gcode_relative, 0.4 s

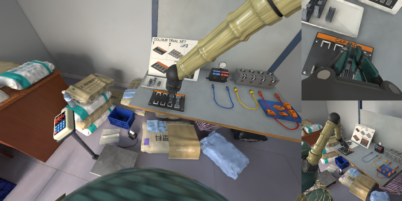R 714 11 74, 53 -1 -85, -4 -100 -1, 14. Head 13 45. Camera 130 19 546, 69 16 -70, 23 -97 0

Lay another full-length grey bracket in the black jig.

G91 G1 X-0.2 Y0.0 Z-2.7 A0.0 B0.0 C0.0 S0.3
